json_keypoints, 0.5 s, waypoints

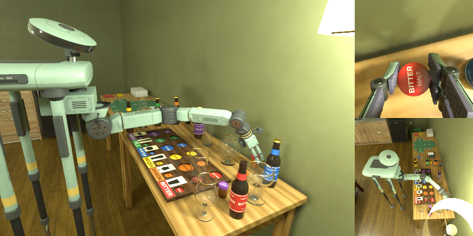R 987 -231 84, 53 -6 -84, -11 -99 0, 39. Base. Camera 310 -991 602, 29 90 -33, 95 -30 2
{"arm": {"points": [923.6, -223.9, 185.4, 990.7, -202.0, 83.9, 984.0, -260.9, 84.1]}, "base": [0.0, 0.0, 0.000]}

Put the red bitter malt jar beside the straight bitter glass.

{"arm": {"points": [808.8, -240.5, 337.9, 875.3, -223.9, 236.4, 869.8, -272.3, 236.6]}}
